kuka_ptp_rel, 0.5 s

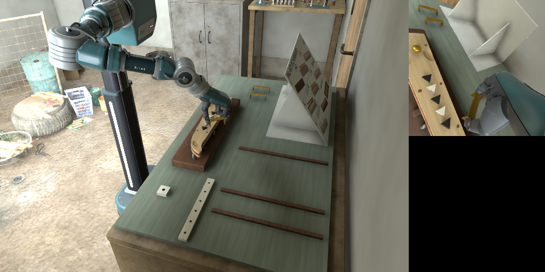R joints 103 75 -120 105 94 -36 -8, 518 -291 117, -1 0 -100, 83 56 -1, 32, tips 15 14 124, 16 77 125, 6 45 63, -10 43 56, -22 41 51. Torso joints 798. Base. Camera 810 -1137 700, -31 75 -59, 94 35 -4

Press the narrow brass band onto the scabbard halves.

PTP_REL {A1 2.85, A2 8.01, A3 -2.59, A4 8.99, A5 -23.88, A6 -4.19, A7 33.23}
GRIP(16.5)
SET_torso({t1 -1.0})
